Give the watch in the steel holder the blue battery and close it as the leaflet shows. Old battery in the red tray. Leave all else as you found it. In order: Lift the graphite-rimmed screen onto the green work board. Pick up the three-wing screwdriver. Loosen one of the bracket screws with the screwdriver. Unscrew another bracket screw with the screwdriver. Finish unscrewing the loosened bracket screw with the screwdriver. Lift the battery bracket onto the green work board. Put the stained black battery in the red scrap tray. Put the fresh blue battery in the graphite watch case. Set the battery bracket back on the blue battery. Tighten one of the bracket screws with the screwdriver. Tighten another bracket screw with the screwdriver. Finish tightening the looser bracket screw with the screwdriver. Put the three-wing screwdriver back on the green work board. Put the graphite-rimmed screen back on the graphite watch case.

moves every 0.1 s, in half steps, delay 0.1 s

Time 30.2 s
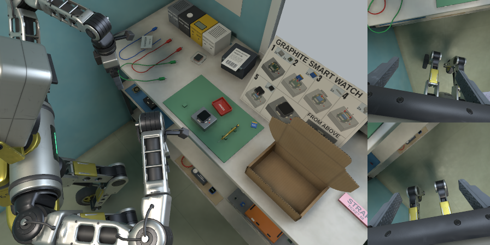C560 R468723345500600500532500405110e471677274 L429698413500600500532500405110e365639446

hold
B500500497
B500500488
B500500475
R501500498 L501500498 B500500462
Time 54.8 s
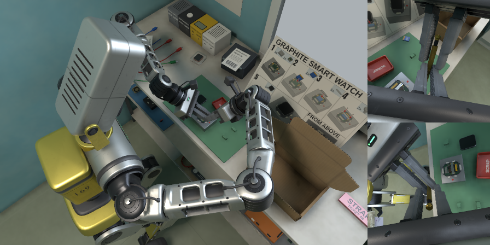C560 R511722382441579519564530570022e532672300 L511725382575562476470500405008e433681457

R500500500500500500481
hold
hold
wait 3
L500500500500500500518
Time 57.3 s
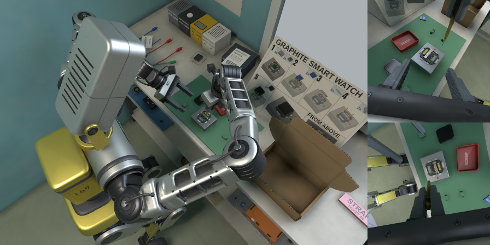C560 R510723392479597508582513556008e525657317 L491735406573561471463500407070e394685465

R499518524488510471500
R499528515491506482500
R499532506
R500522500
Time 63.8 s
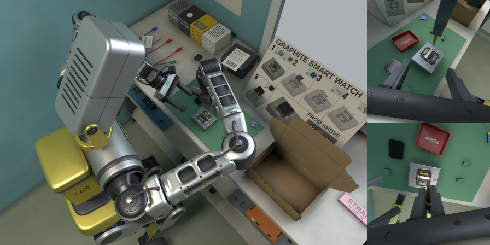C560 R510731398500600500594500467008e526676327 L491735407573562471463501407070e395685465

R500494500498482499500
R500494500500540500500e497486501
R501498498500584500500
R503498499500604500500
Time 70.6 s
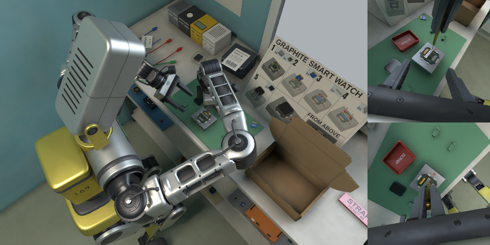C560 R511731397500600500513500401008e526673327 L491735407573562471463501407070e394685465

R499502502500392500500
R497502501500392500500
R497502501500390500500e499500502
R497502501498398499500
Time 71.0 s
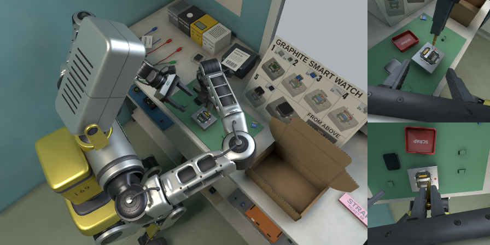C560 R510731398500600501580500440008e526675327 L491735407573562471463501407070e394685465

R499498502498436499500
R502494501499484502500
R503492499500540500500
R503496499500584500500
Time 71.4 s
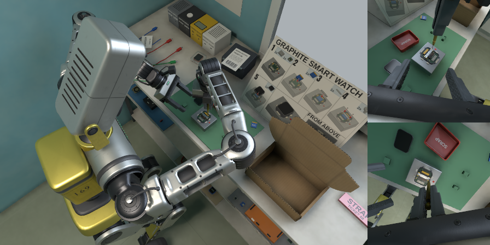C560 R510731398500600500599500483008e526675328 L491735407573562471463500407070e394685465

R501498498500604500500
R501500498500610500500
R502500496500610500500
R502500496500608500500
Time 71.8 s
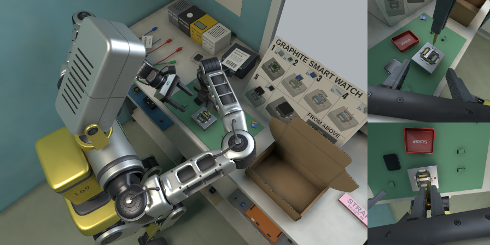C560 R510730398500600500564500423008e526673327 L491735407573562471463501407070e394685465

R502500496500608500500
R499500497500608500500e498486499
R499500497500608500500
R498498499500608500500
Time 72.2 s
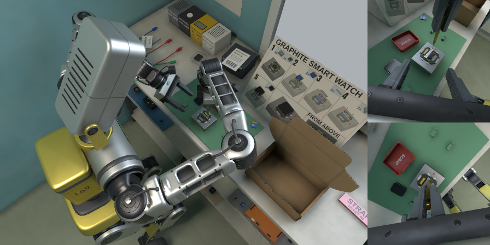C560 R511730397500600500490500401008e526671327 L491735407573562471463501407070e394685465

R499500497500610500500
R496500498500610500500
R496500498500608500500e496482500
R496500498500608500500
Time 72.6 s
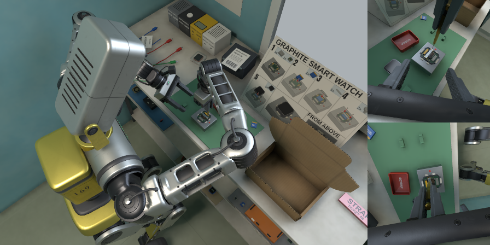C560 R510730397500600500421500439008e525669326 L491735407573562471463501407070e394685465

R497498501500608500500
R497500501498608499500
R497500501500610500500
R497500501500610500500
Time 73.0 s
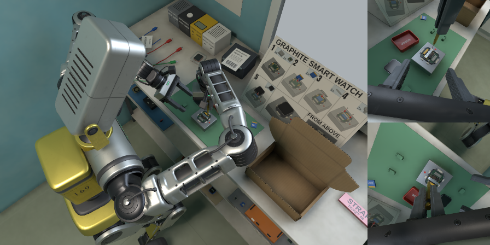C560 R509730397500600500401500513008e524666327 L491735407573562471463500407070e394685465

R497500501500608500500e491480504
R498500504500608500500
R499500502500608500500
R499498502500608500500
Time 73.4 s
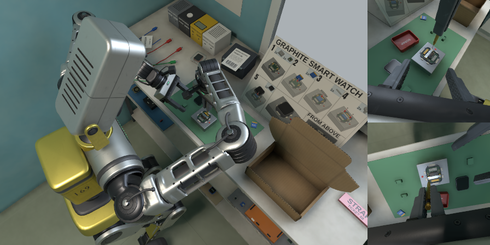C560 R509730397500600500441500581008e523662327 L491735407573562471463500407070e394685465

R498500504498608499500
R500500504498610499500
R501500503500610500500e486476506
R503498504500608500500
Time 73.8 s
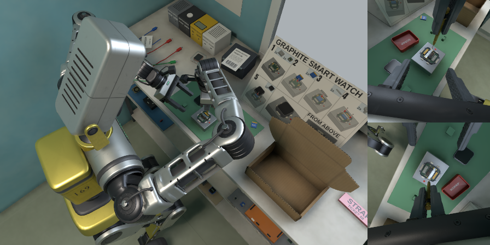C560 R509730398500600500517500599008e520658329 L491735407573562471463501407070e394685465

R502500501500608500500
R504500502500602500500
R502500501500564500500
R500498500500524500500
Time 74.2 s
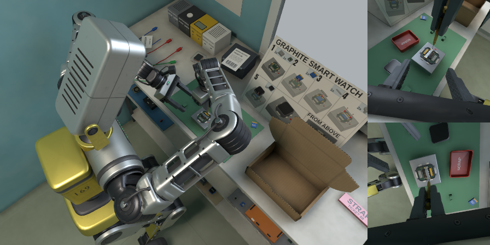C560 R509730398500600500582500558008e517654330 L491735407573562471463501407070e394685465

R500500500
R500500500
hold
hold
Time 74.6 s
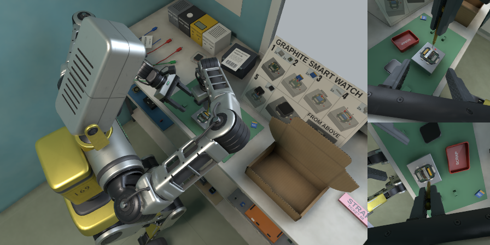C560 R509730398500600500587500548008e517653330 L491735407573562471463501407070e394685465

hold
R498502499
R498506499
R500508500
hold
R500502500
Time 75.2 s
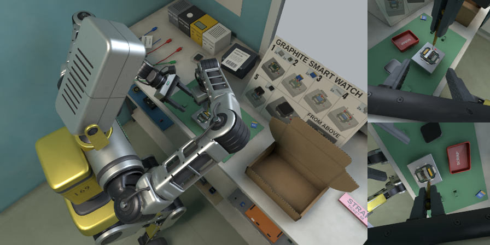C560 R509731398500600500587500549008e517653330 L491735407573562471463501407070e394685465

hold
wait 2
R498502499500456500500
R498502499500410500500
R497502496500392500500
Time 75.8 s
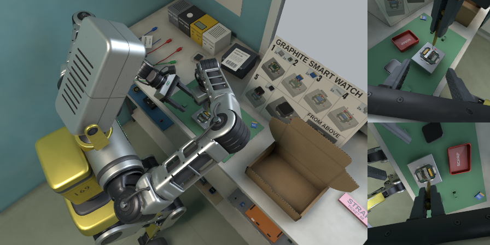C560 R509731398500600500581500559008e517654330 L491735407573562471463501407070e394685465

R497502496500392500500
R499502497500390500500
R501502498499390502500
R501502498499390502500
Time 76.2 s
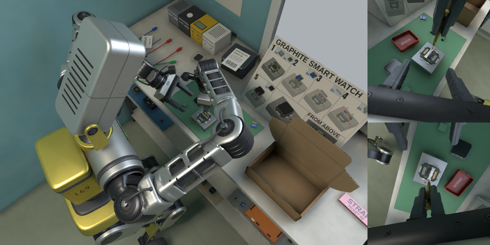C560 R509731397500600500515500599008e520659329 L491735407573562471463501407070e394685465

R502502496502392501500e510514494
R502502496502392501500
R501502498500390500500
R503502499500390500500
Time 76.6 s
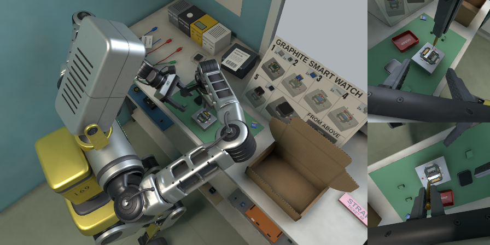C560 R509731397500600500439500579008e523662327 L491735407573562471463501407070e394685465

R503502499500392500500
R504502497502392501500
R504502500502390501500
R504502502500392500500
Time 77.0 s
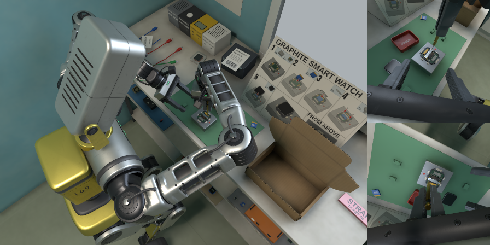C560 R509731396500600500401500511008e524666326 L491735407573562471463501407070e394685465

R504502502500392500500
R504502502500392500500e502510501
R503502504500392500500
R503502504500390500500
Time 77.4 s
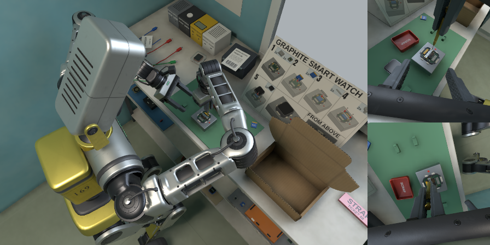C560 R510731397500600500423500436008e525669326 L491735407573562471463501407070e394685465

R501502503500390500500
R501502503500392500500
R500502504500392500500
R498502504500392500500
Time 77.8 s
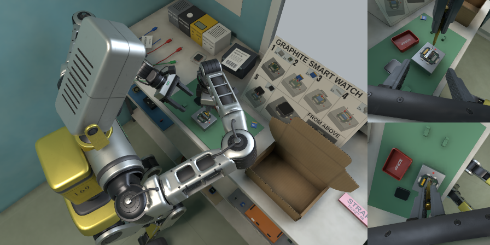C560 R510731397500600500493500400008e526672327 L491735407573562471463501407070e394685465

R498502504500392500500
R498502504500390500500e500504500
R496502503500390500500
R496502503500392500500
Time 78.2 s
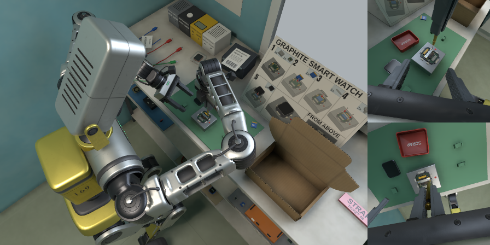C560 R510731398500600500567500425008e526674327 L491735407573562471463501407070e394685465

R497502501500398500500
R499498502499436502500
R500494500500484500500
R502494501500540500500
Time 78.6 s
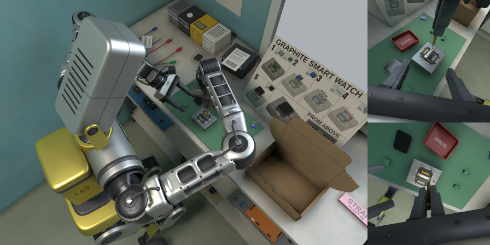C560 R510731398500600500599500483008e526675328 L491735407573562471463501407070e394685465

R503496499500584500500
R503500499500606500500
R503500499500608500500e498486499
R501500498500608500500
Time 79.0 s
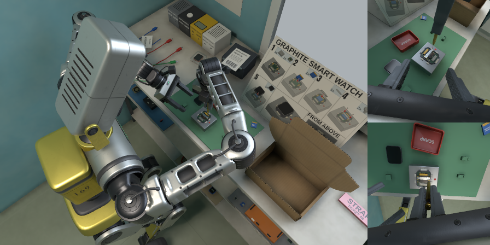C560 R510730398500600500578500438008e526674328 L491735407573562471463501407070e394685465

R502500496500608500500
R502500496500610500500
R500500496500610500500
R499500497500608500500
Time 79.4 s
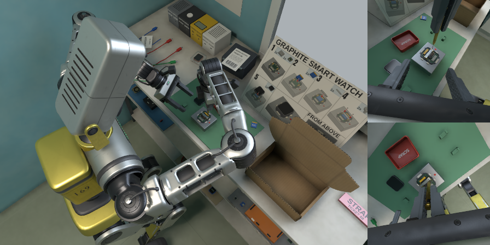C560 R511730398500600500510500400008e525672327 L491735407573562471463501407070e394685465

R499500497500608500500
R499498497500608500500e496480498
R499498497500608500500
R496500498500610500500
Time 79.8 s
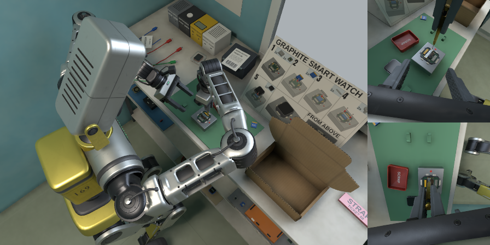C560 R510730397500600500435500424008e525669326 L491735407573562471463501407070e394685465

R496500498500610500500
R496500498500608500500
R496500498500608500500
R496500503498608499500
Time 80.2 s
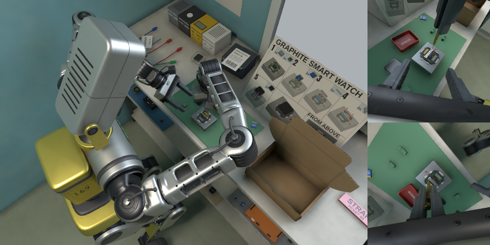C560 R510730396500600500400500494008e525666326 L491735407573562471463501407070e394685465

R496500503498608499500e490480506
R497500501500608500500
R499500502500610500500
R498500504500610500500
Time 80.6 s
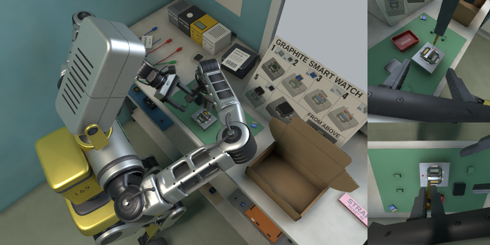C560 R509730397500600500426500567008e523663327 L491735407573562471463500407070e394685465

R498498504500608500500
R497498501500608500500e486476509
R501500503500608500500
R500500504498608499500
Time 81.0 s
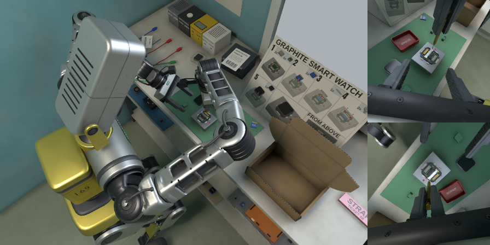C560 R509730397500600500497500600008e521659328 L491735407573562471463501407070e394685465

R501500503500608500500
R504500502500610500500
R499500506500602500500
R481500524500564500500
